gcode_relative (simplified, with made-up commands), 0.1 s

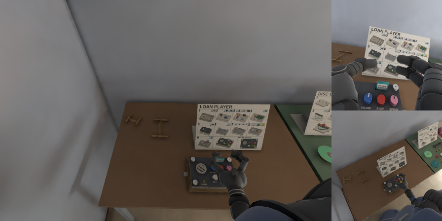R 432 -398 200, 95 -28 -13, -27 -96 12, 45, tips 0 -34 159, 15 33 160, -15 33 160. Base. Camera 127 -26 925, 66 -15 -74, -23 -97 0

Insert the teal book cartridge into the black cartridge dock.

M2
